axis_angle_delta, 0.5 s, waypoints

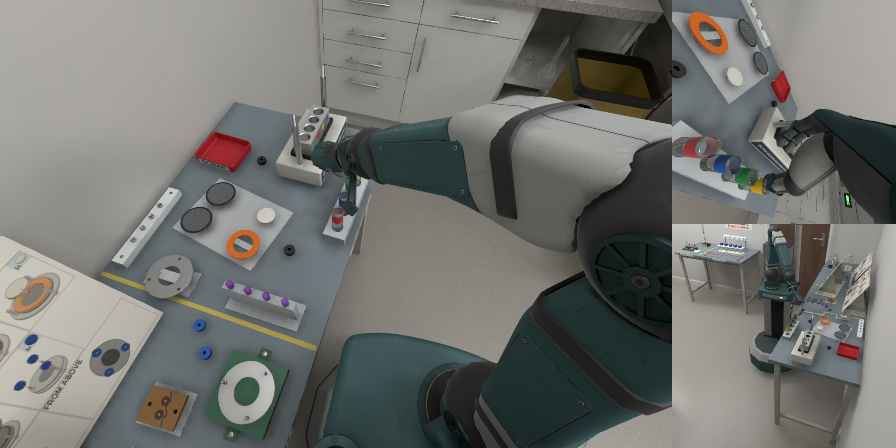R 458 298 942, 46 -16 -87, 32 95 0, 44, tips 15 17 124, 23 76 126, 6 77 125. Base. Camera 6 190 1462, 51 13 -85, 25 -97 0

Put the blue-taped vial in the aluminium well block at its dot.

position: 0.0 0.0 0.0; gripper: 4.4; thumb: 0.0 0.0 0.0; index: 0.0 0.0 0.0; middle: 0.0 0.0 0.0
base: -2.1 0.0 0.4
